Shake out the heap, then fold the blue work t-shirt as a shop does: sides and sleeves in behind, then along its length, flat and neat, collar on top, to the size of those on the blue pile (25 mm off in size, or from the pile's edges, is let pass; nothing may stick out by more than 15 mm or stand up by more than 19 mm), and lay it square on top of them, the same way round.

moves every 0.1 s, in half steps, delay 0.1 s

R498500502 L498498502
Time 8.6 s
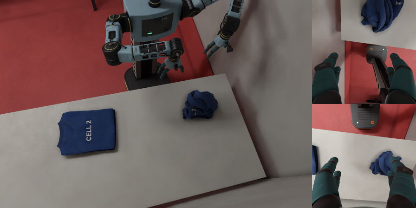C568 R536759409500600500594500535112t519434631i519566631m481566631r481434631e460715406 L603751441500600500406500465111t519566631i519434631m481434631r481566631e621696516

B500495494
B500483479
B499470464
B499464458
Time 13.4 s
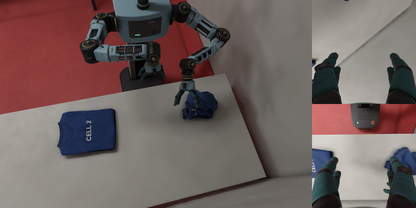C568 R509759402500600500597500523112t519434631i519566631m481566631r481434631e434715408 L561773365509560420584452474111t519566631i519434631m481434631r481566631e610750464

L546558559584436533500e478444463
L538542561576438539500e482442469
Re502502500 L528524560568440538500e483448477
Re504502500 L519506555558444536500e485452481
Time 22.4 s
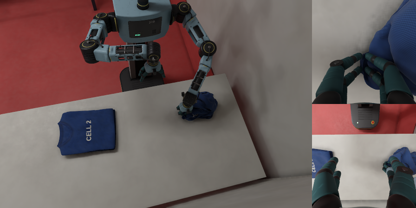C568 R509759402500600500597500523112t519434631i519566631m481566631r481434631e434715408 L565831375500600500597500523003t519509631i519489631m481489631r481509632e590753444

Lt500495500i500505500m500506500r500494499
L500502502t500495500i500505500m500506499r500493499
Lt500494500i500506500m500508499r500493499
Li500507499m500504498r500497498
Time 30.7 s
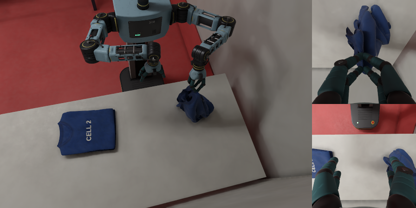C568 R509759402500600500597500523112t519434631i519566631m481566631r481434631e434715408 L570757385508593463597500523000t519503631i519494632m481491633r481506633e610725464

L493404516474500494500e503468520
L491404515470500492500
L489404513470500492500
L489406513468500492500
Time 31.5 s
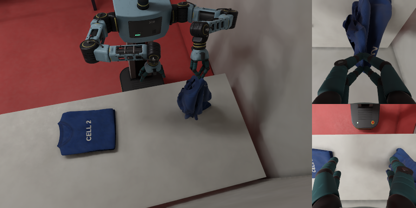C568 R509759402500600500597500523112t519434631i519566631m481566631r481434631e434715408 L568727388515576437597500523000t519503631i519494632m481491633r481506633e611717470

L489410513470500494500e495474512
L491434509478500495500
hold
L496482504
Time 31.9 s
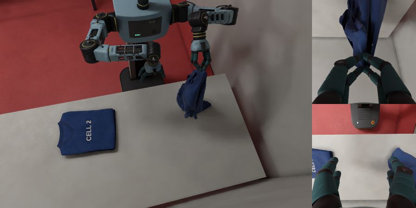C568 R509759402500600500597500523112t519434631i519566631m481566631r481434631e434715408 L567714389517566427597500523000t519503631i519494632m481491633r481506633e610713472

hold
hold
hold
hold
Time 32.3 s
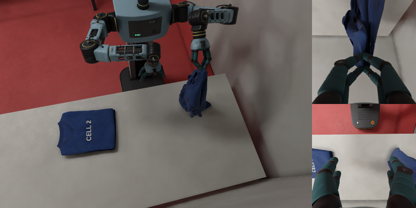C568 R509759402500600500597500523112t519434631i519566631m481566631r481434631e434715408 L567713389518564426597500523000t519503631i519494632m481491633r481506633e610712472

hold
hold
hold
hold
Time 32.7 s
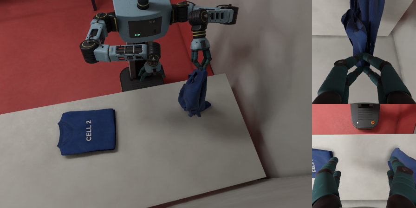C568 R509759402500600500597500523112t519434631i519566631m481566631r481434631e434715408 L567713389518564426597500523000t519503631i519494632m481491633r481506633e610712472

hold
hold
hold
hold
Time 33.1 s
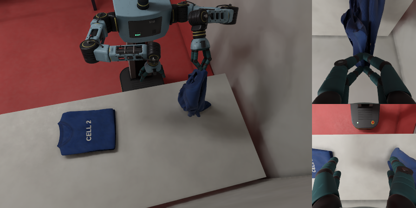C568 R509759402500600500597500523112t519434631i519566631m481566631r481434631e434715408 L567713389518564426597500523000t519503631i519494632m481491633r481506633e610712472

hold
hold
hold
hold
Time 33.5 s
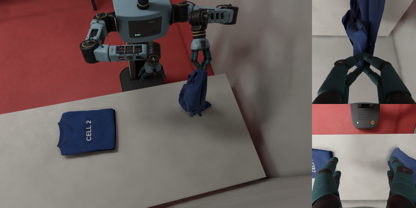C568 R509759402500600500597500523112t519434631i519566631m481566631r481434631e434715408 L567713389518564426597500523000t519503631i519494632m481491633r481506633e610712472

hold
hold
hold
hold
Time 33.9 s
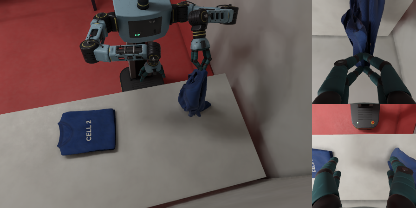C568 R509759402500600500597500523112t519434631i519566631m481566631r481434631e434715408 L567713389518564426597500523000t519503631i519494632m481491633r481506633e610712472

hold
hold
hold
hold
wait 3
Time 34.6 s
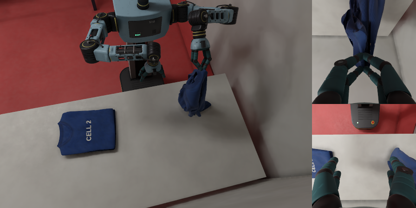C568 R509759402500600500597500523112t519434631i519566631m481566631r481434631e434715408 L567713389518564426597500523000t519503631i519494632m481491633r481506633e610712472

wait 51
R498496502 L498496502
R498488502e502492500 L498488502e500492500
R498476502e502480500 L498476502e500480500
R498464502e500466500 L498462504e500466500
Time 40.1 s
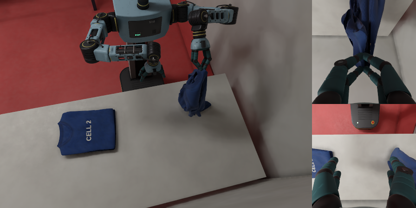C568 R509759402500600500597500523112t519434631i519566631m481566631r481434631e434715408 L567712389518564426597500523000t519503631i519494632m481491633r481506633e610712472

R498452504e502454500 L498450504e500454498
R498440504e502446500 L496438504e498446498
R498436502e502444500 L496436502e498444498
R498438502e502446500 L498438502e498444498
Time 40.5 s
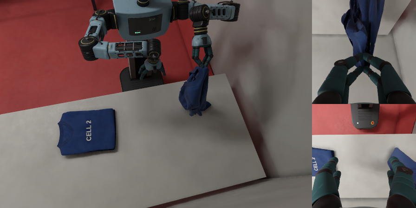C568 R509752402500600500597500523112t519434631i519566631m481566631r481434631e434708408 L567705389518564426597500523000t519503631i519494632m481491633r481506633e610706472

R498442502e502446500 L498440502e500446498
R498442502e500446500 L498442502e500446500
R498446502e500448500 L498444504e500448500
R498446502e500450500 L498446504e500450500
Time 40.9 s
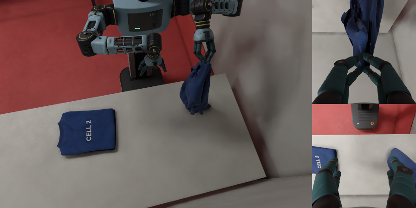C568 R509743402500600500597500523112t519434631i519566631m481566631r481434631e434699409 L567696389518565426597500523000t519503631i519494632m481491633r481506633e609697472

R498448502e500450498 L498446504e500450498
R498444502e500446498 L498444502e500446498
R498442502e500444498 L498440502e500442498
R498440502e500442500 L496438502e500442500
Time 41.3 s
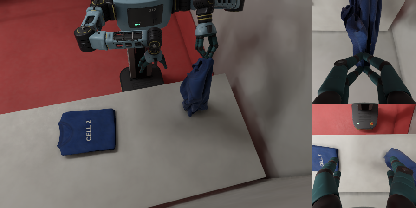C568 R509734402500600500597500523112t519434631i519566631m481566631r481434631e434691409 L567688389518564426597500523000t519503631i519494632m481491633r481506633e609689472

R496442504e500444500 L496442504e500444500
R496446504e500446500 L496444504e500446500
R496446502e500448500 L498444504e500448498
R498446502e502448498 L498444502e500448498
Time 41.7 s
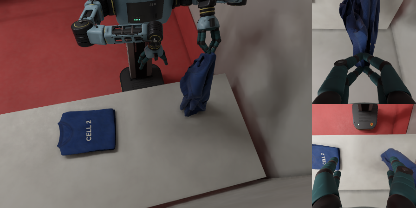C568 R509725402500600500597500523112t519434631i519566631m481566631r481434631e434682409 L567679389518564426597500523000t519503631i519494632m481491633r481506633e609679472

R498446502e502446498 L498444502e500446498
R498442502e502444500 L498440502e500444498
R498442504e502444500 L498442504e500444500
R498442504e502446500 L496442504e500446500
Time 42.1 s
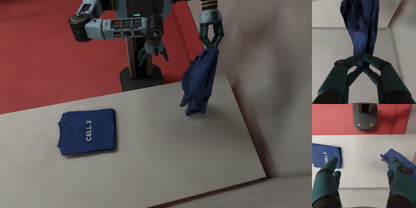C568 R509717402500600500597500523112t519434631i519566631m481566631r481434631e434673409 L567670389518564426597500523000t519503631i519494632m481491633r481506633e609671472

R498446504e502448498 L496446504e500448500
R498450502e500450498 L496450504e502450500
R498458502e500452498 L498456502e504452500
R498470502e500464498 L498468502e504464500
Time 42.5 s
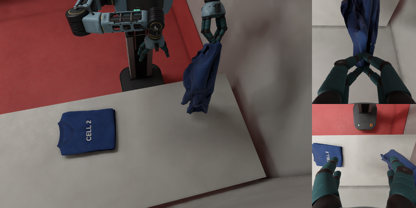C568 R509708402500600500597500523112t519434631i519566631m481566631r481434631e434665409 L567661389518564426597500523000t519503631i519494632m481491633r481506633e609662472

hold
hold
hold
hold
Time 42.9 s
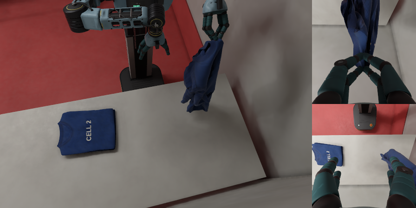C568 R509705402500600500597500523112t519434631i519566631m481566631r481434631e434660408 L567658389518564426597500523000t519503631i519494632m481491633r481506633e610658472

hold
L496496504
hold
hold
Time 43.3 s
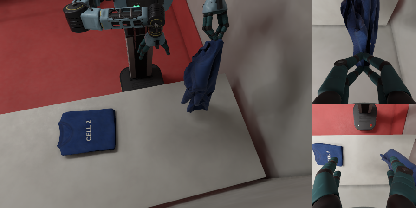C568 R509705402500600500597500523112t519434631i519566631m481566631r481434631e434660408 L567658389518564426597500523000t519503631i519494632m481491633r481506633e610658472

hold
hold
hold
hold
hold
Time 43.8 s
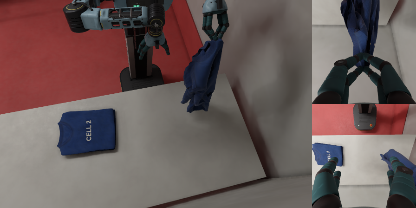C568 R509704402500600500597500523112t519434631i519566631m481566631r481434631e434660408 L567658389518564426597500523000t519503631i519494632m481491633r481506633e610658472

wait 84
R482506499492488494500 L498492504496500500500
R470514496487478487500 L496486506494500500500
R458520495481468483500 L496482506490500497500
R452524495479464481500 L492480507490500497500
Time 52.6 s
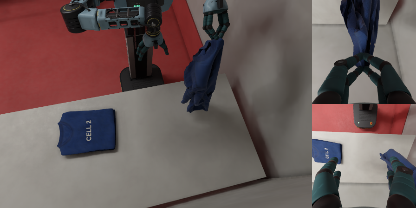C568 R507706401504600496596498529112t519434631i519566631m481566631r481434631e430661408 L567657389518563425597500523000t519503631i519494632m481491633r481506633e610658473

R450524493479464479500 L494478508490500497500
R452526491479462479500 L495478508490500497500
R452526491479462479500 L498478506490500497500
R454526491479462481500 L498480506490500497500
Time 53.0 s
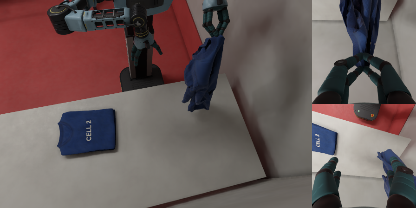C568 R500710400517598487587491549112t519434631i519566631m481566631r481434631e417666410 L567654390518559421597500523000t519503631i519494632m481491633r481506633e610657473

R454524493479464481500 L498480506490500497500
R454524493477464481500 L495480508490500497500
R452524495477464479500 L497480508490500497500
R452526493477464479500 L497480508490500497500
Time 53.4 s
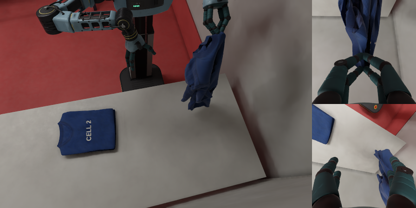C568 R494714398531593480574489566112t519434631i519566631m481566631r481434631e403672415 L567651390519555418597500523000t519503631i519494632m481491633r481506633e610657474

R452526493479462481500 L498480506490500497500
R454526491479462481500 L496480506490500497500
R454526491479462481500 L498480506490500497500
R454528491479464479500 L498480506490500497500
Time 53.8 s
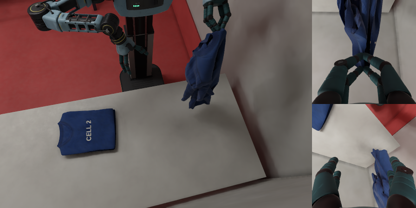C568 R487718396546586478557490581112t519434631i519566631m481566631r481434631e389678424 L566648390520550416597500523000t519503631i519494632m481491633r481506633e611657475

R454528491479464479500 L497480508490500499500
R454526491477464479500 L497480508490500499500
R454526491477464479500 L497478508490500497500
R456524491479466481500 L500480506490500497500
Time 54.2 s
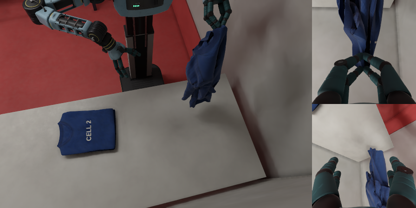C568 R480722394560577480539494592112t519434631i519566631m481566631r481434631e379683437 L566645391520546413597500523000t519503631i519494632m481491633r481506633e611657475

R468518492483476487500 L500486506
R482510495491486491500 L500492504
hold
R498500502 L502498502498500500500
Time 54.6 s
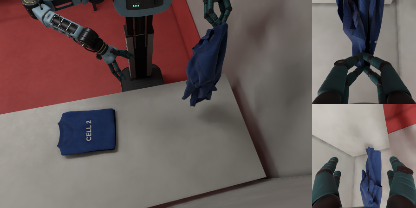C568 R476725393568571482526500597112t519434631i519566631m481566631r481434631e374684445 L566642391520543412597500523000t519503631i519494632m481491633r481506633e611656476

hold
hold
hold
hold
hold
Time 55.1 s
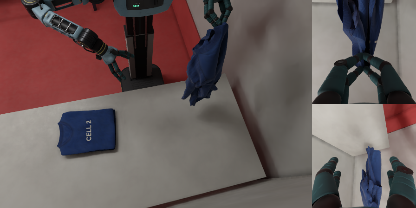C568 R475725393569571482526499597112t519434631i519566631m481566631r481434631e374684446 L566642391520542412597500523000t519503631i519494632m481491633r481506633e611656476

L500498504
hold
hold
hold
